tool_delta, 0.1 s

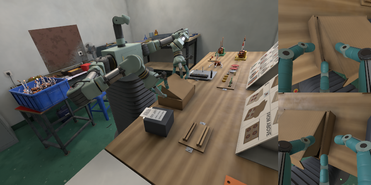R 80 347 646, 56 81 18, -71 58 -40, 46, tips 0 -30 146, 27 16 146, -28 15 146. L 237 368 850, -2 81 -59, -20 -58 -79, 46, tips 0 33 147, 27 -15 146, -26 -15 147. Base. Camera 472, -7 46 89, 99 16 0

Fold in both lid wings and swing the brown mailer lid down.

R498494479505495486501t500499500i500500500m500500500 L499500501500500500499t500499500i500500500m500500500 B500500500
